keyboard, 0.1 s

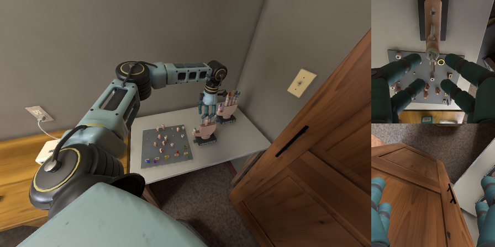R 364 47 66, 0 100 0, -78 0 63, 112, tips 19 -66 131, 19 66 131, -19 66 131, -19 -66 131. L 99 425 484, -9 100 -2, 27 0 -96, 28, tips 19 22 131, 19 -22 131, -19 -18 130, -19 18 130. Base. Head 39 46. Camera 652, 0 72 70, 100 0 0

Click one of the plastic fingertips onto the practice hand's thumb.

L> a6 s1 x1 middle 0 -1 1 ring 0 1 0
